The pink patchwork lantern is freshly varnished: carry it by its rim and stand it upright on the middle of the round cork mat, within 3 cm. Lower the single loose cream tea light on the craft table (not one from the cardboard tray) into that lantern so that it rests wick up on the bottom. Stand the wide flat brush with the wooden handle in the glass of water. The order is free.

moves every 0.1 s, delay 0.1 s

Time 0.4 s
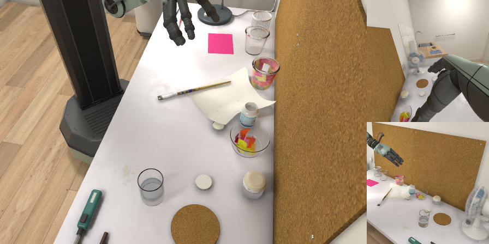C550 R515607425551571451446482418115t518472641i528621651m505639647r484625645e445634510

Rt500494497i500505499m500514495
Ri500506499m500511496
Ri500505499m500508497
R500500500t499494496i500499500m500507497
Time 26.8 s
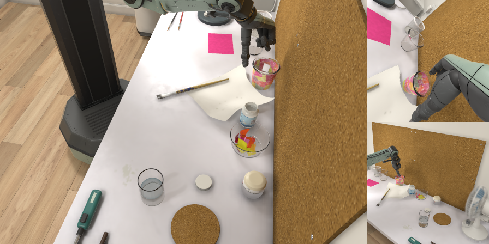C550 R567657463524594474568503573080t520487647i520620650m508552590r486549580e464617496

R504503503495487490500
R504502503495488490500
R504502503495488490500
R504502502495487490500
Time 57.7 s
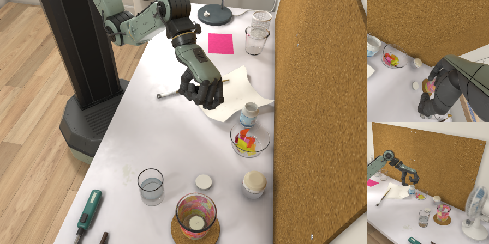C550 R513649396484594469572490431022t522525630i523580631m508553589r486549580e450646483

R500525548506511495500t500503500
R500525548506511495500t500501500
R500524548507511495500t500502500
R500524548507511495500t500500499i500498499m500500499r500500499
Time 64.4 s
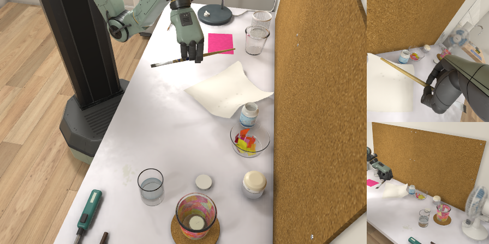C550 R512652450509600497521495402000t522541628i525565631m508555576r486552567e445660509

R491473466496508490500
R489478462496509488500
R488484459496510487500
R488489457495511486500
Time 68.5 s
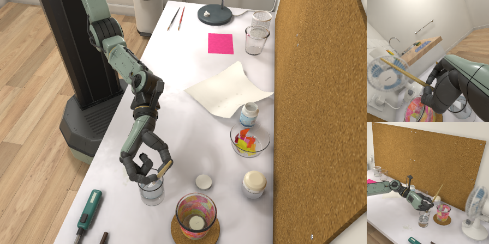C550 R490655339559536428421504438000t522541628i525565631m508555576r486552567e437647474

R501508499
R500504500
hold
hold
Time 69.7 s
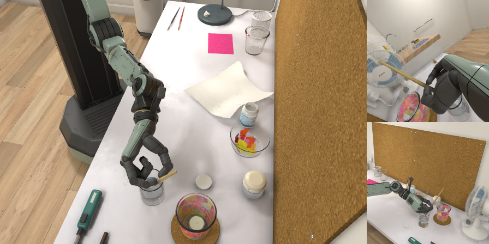C550 R489660339558540429421504439002t522540628i525566631m508555576r486552567e437647475

R489488514t500492500i499511499m500498508r500499506
R485481519t499490500i498513499m500498509r500499507
R482478522t499490500i498513500m500499509r500499507
R481478522t499489503i499512501m500500506r500499506
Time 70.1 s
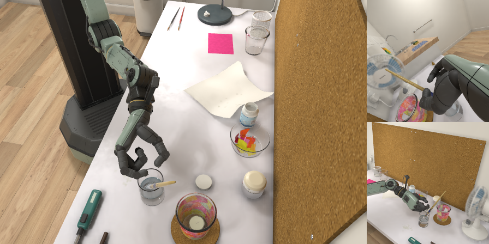C550 R484654345558540429421505439013t523532628i524577630m508552583r486550572e434652480

R482479521t498489508i498511503r500498505
R486484516t497489514i498508507
R491490511t498491515i497510513m500500501
R496495505t502490512i499508516r500500501
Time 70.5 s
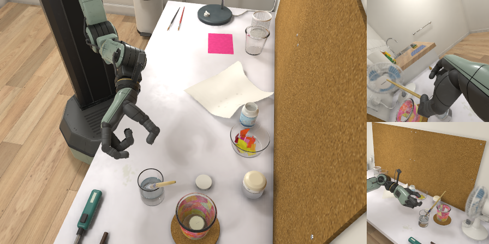C550 R477645354558540429421505438034t520518636i521591634m508552589r486548579e429657486

Rt502491506i499512511
Rt501488503i500507505
Rt500489501i500511501
Rt500488500i500511500
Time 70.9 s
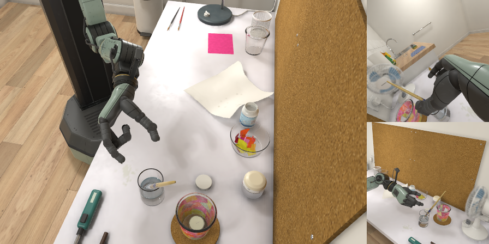C550 R476644356558540429421504438053t521506648i519605649m508552589r486548580e428657487

Rt500488499i500513500
Rt498489498i500511499
Rt498492499i500509499
hold
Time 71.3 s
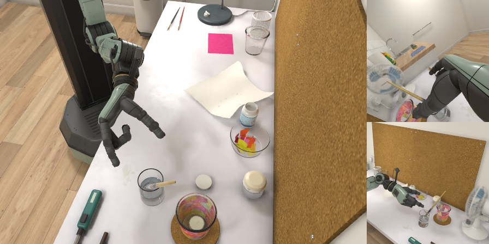C550 R476644356558540429421504438076t521491648i519620649m508552589r486548580e429657487

hold
hold
hold
hold
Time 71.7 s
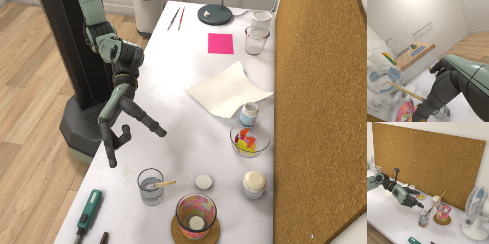C550 R476644356558540429421504438083t519487647i519625648m508552589r486548580e429657487

hold
hold
hold
hold
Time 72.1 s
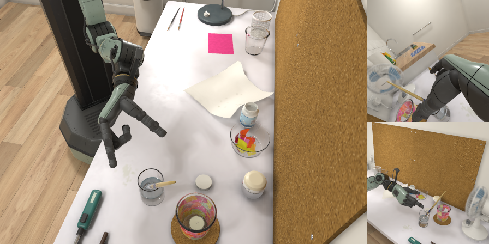C550 R476644356558540429421504438083t519487647i519625648m508552589r486548580e429657487

hold
hold
hold
hold
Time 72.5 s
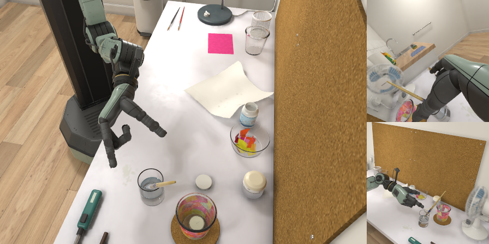C550 R476644356558540429421504438083t519487647i519625648m508552589r486548580e429657487

done
